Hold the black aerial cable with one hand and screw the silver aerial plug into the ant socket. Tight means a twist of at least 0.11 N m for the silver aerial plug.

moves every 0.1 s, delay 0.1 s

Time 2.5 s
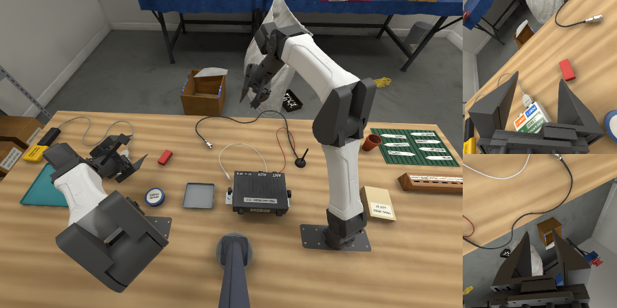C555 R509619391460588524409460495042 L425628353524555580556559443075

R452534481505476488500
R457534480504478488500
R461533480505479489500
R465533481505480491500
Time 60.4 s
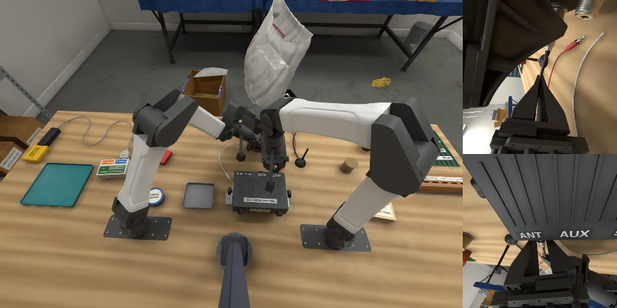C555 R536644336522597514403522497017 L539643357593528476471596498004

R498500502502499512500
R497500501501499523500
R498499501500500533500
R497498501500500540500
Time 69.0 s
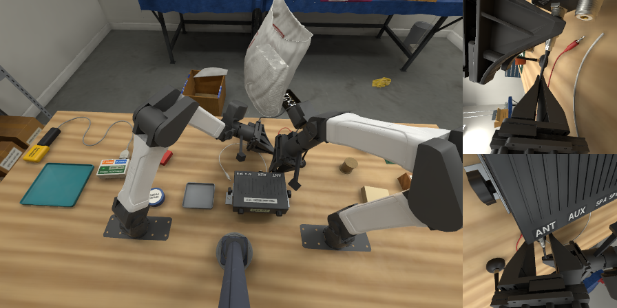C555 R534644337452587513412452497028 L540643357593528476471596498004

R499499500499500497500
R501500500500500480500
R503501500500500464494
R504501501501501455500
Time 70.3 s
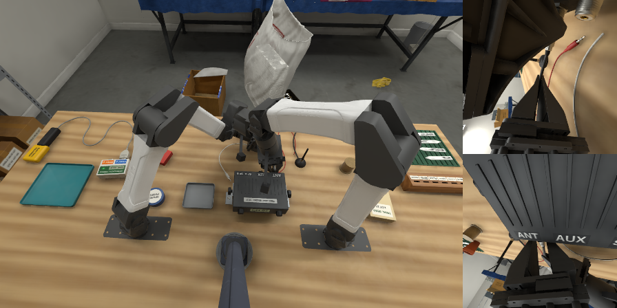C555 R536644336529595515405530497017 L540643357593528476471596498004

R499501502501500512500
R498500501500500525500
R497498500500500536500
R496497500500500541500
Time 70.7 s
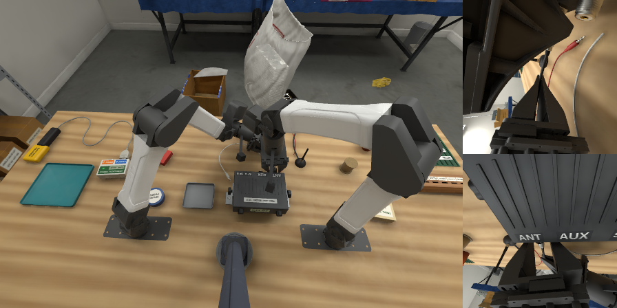C555 R536644337509599514400509497028 L540643357593528476471596498004

R496497500500499543500
R496497500500498541500
R497497499501498533500
R498497498501499523484
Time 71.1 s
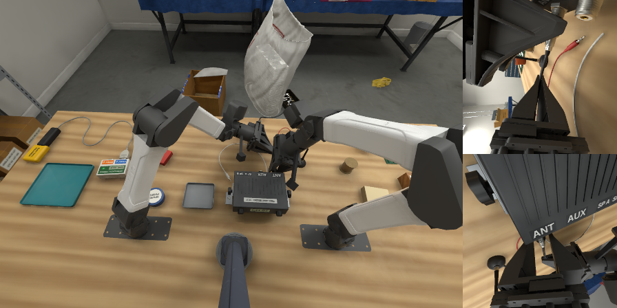C555 R534644337456589513410456497028 L540643357593528476471596498004

R499497499500500509500
R499499500500500496500
R501500501500500479500
R503501501501500464500
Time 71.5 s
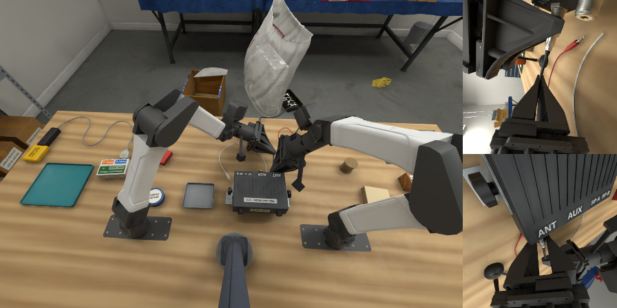C555 R534644336450585513414450497018 L540643357593528476471596498004

R504501502501501455494
R505500502502501454500
R505500502503500457500
R504499503503500464500
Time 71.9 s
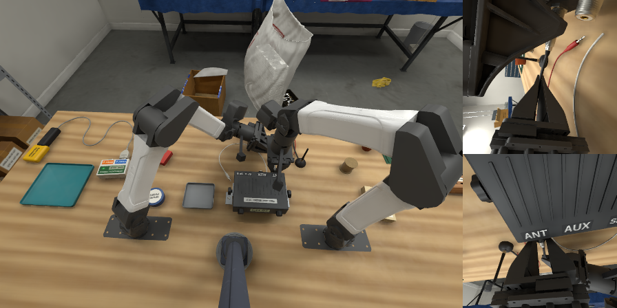C555 R535644336504599513400504497017 L540643357593528476471596498004

R503499503503500477500
hold
hold
R499500505
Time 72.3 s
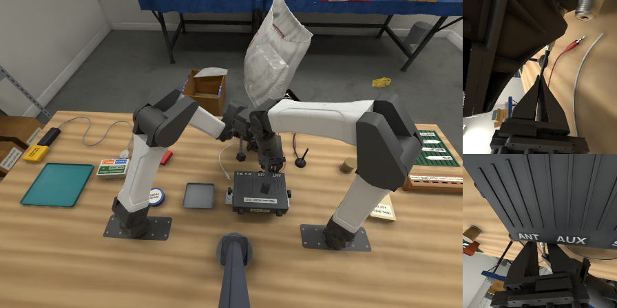C555 R536644336528595515404529497018 L540643357593528476471596498004

R498500505502500500511
R498500504502500512500
R498500503501500526500
R498498501500500542500
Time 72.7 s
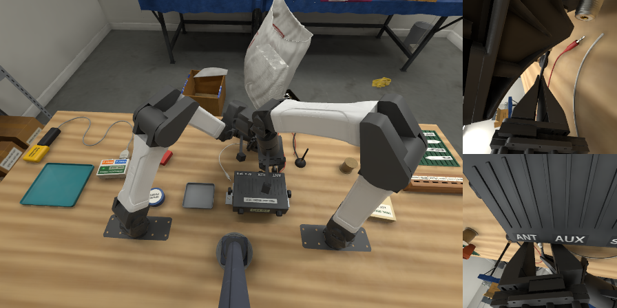C555 R536645336519597515402520497029 L540643357593528476471596498004

R496496501500499550500
R496497500500498542500
R497498499500498526484
R498499499500500509500
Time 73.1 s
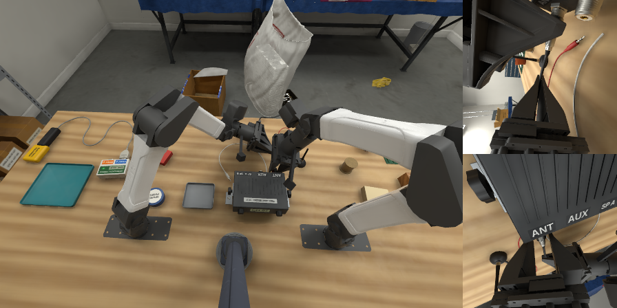C555 R535644337464592514407464497029 L540643357593528476471596498004

R500500499500500497500
R501501500500500483500
R503501500501500470500
R504500500501500463493
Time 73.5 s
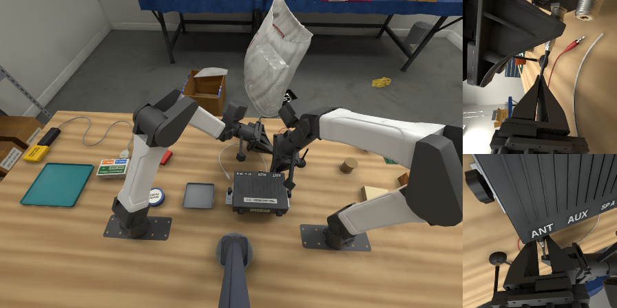C555 R535644337473595513404473497018 L540643357593528476471596498004

R504499500502501463504
R503499500502500466500
R503499501502500471500
R502499501501500481500
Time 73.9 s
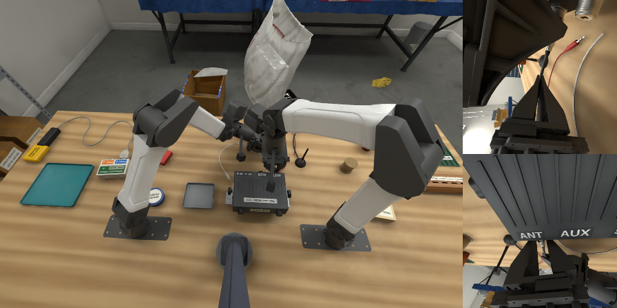C555 R536644337519597515402519497018 L540643357593528476471596498004

hold
hold
R499500502501500498490
hold
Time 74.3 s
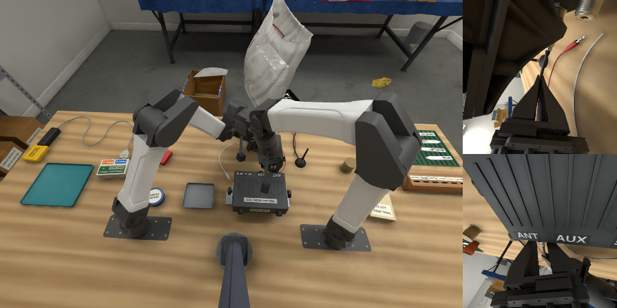C555 R536644336529595515404529497017 L540643357593528476471596498004

hold
R500500502501500497500
R500500502501500494500
R500500502502500491500
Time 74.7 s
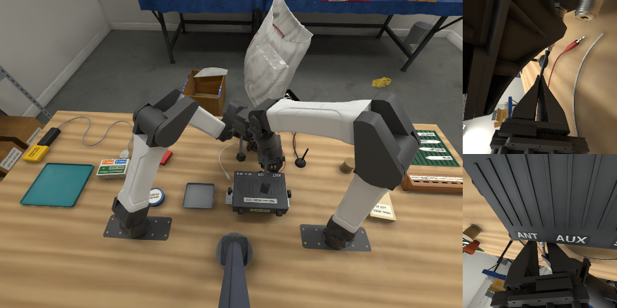C555 R536644336530594515405531497017 L540643357593528476471596498004

R500500502502500490500
hold
R500500502501501496500
hold
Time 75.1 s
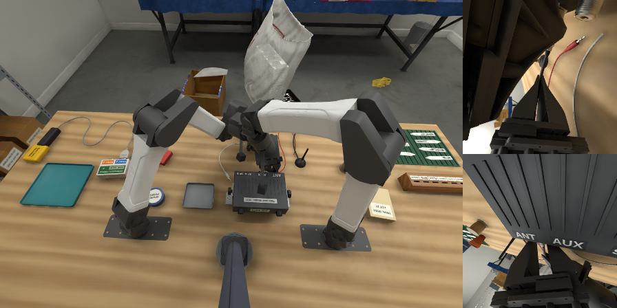C555 R537644336538591515408539497017 L540643357593528476471596498004

hold
R499500502502500498515 L503502502500499500527
hold
hold
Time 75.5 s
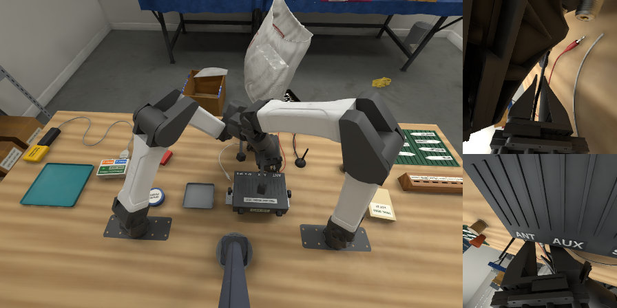C555 R537644336539591516408540497032 L540643357593528476471596498021

hold
R499499501501501499503 L501501502500500500504
R496491499500501501500 L491496502
R493481497499501503505 L480490501500501500504
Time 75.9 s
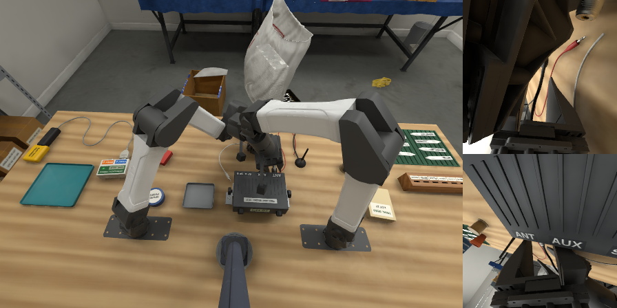C555 R537643336539591516408540497035 L539643357593528476471596498035

R493472498500501507500 L471480505502501501500
R497467500502501513505 L469472511503501502505
R500464501504502521500 L469470512504501506500
R504466502506504528500 L471473511504502510500
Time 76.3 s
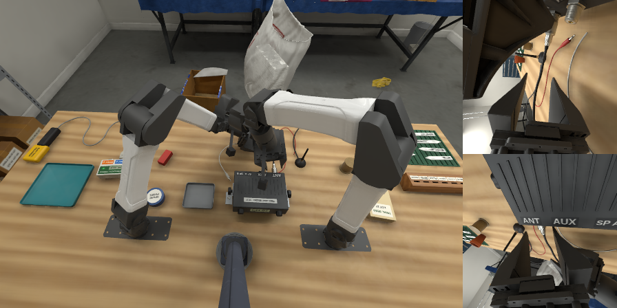C555 R535634336529594515404529498045 L529638359592532476467594499044

R508469503506504531500 L472471508504503512500
R512473503505503530500 L472470506504503512500
R509479503504502524500 L476473504504502509500
R507485502504501518500 L483479503504501507500
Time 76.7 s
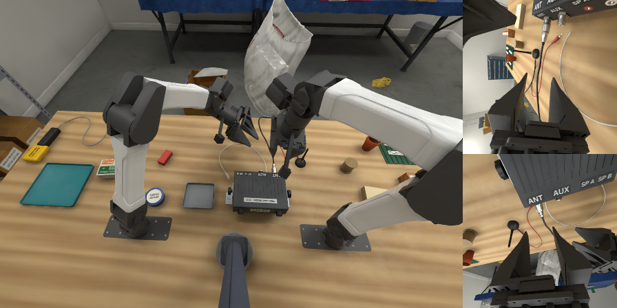C555 R538622338492597523401490505045 L518631361584548472451587502044

R503491501502500510500 L491486503
L496490503
R500499500
hold
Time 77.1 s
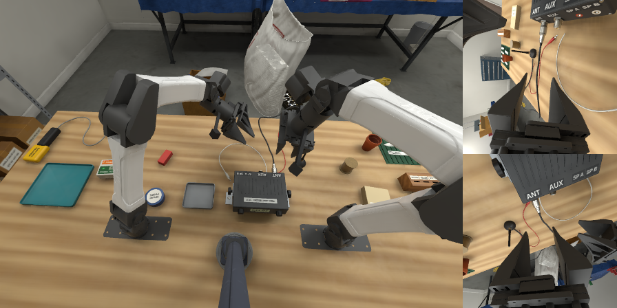C555 R539620339481595525402479506045 L515629361581552472447585503044

hold
hold
hold
hold
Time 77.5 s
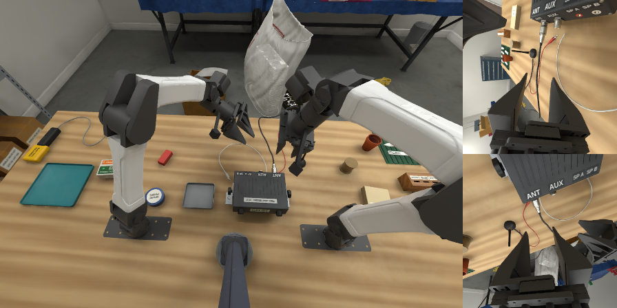C555 R539620339481595525402479506045 L515629361581552472447585503044

hold
hold
hold
hold
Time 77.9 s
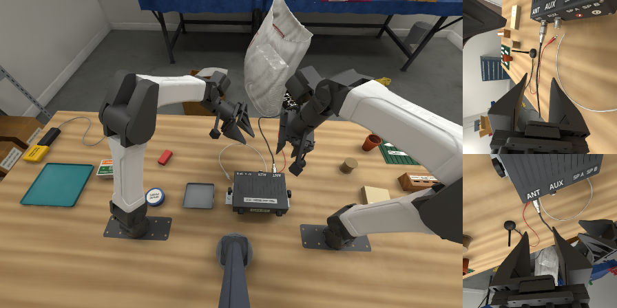C555 R539620339481595525402479506045 L515629361581552472447585503044

done
